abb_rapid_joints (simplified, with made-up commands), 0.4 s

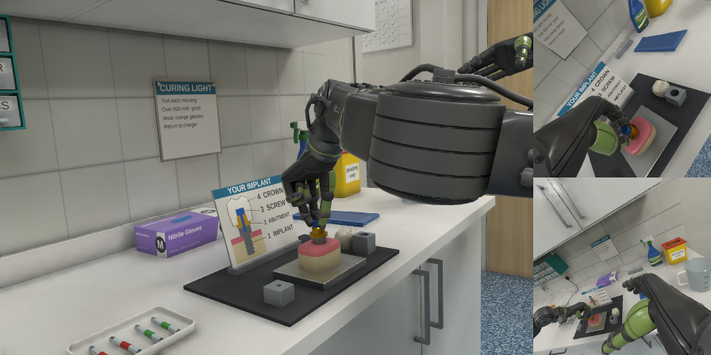R joints 78 45 -22 107 -96 82 -96, 479 -144 358, 9 89 -45, 99 -11 -2, 96, tips 15 -12 123, 21 106 124, 4 106 125, -13 107 122, -28 104 102. L joints 104 49 -94 87 82 -64 29, 597 249 105, -1 0 -100, -98 20 1, 11, tips 15 -34 124, 24 -61 126, 6 -58 124, -10 -41 57, -21 -41 52. Torso joints 355. Camera 77 753 292, 79 -60 -14, -61 -79 -7
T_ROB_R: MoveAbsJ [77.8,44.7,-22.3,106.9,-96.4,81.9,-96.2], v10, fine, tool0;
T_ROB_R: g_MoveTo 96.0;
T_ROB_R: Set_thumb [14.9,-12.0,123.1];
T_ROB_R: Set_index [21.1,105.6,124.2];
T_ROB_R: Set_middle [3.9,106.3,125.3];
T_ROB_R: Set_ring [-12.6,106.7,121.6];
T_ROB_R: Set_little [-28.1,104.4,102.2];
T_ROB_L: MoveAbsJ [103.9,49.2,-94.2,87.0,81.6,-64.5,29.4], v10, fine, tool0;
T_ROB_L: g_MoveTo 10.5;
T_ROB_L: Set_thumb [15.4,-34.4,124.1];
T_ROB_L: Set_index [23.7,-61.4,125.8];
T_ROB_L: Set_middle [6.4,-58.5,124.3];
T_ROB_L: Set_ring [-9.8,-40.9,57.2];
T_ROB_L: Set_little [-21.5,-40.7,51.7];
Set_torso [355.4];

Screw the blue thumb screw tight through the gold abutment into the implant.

T_ROB_R: MoveAbsJ [78.0,44.7,-22.3,106.9,-96.4,82.0,-96.1], v10, fine, tool0;
T_ROB_L: MoveAbsJ [95.4,45.8,-81.5,68.2,107.8,-71.0,-31.4], v200, fine, tool0;
T_ROB_L: g_MoveTo 0.0;
T_ROB_L: Set_thumb [15.4,-43.3,121.5];
T_ROB_L: Set_index [22.3,-53.5,123.3];
T_ROB_L: Set_middle [6.4,-56.6,123.4];
T_ROB_L: Set_ring [-10.2,-42.1,56.3];
T_ROB_L: Set_little [-21.2,-41.1,51.3];
